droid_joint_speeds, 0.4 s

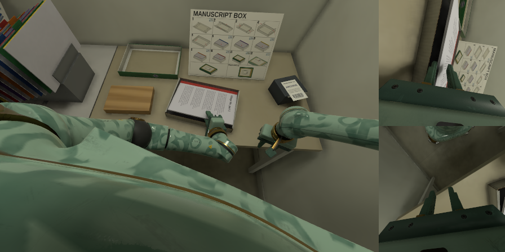R joints 79 28 -123 91 91 -61 91, 409 -165 868, 0 -1 -100, 3 100 -1, 32. L joints 32 5 -82 70 10 -117 50, 449 96 864, 74 51 -45, 48 7 87, 25. Torso joints 460. Base. Camera 89 25 1477, 41 18 -89, 41 -91 0

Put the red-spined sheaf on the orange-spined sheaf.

[0.00, 0.00, 0.00, 0.01, -0.01, 0.00, 0.01, 0.71, -0.12, 0.05, 0.09, 0.26, 0.01, -0.21, -0.01, 0.77, 0.000, 0.000, 0.000, 0.000]
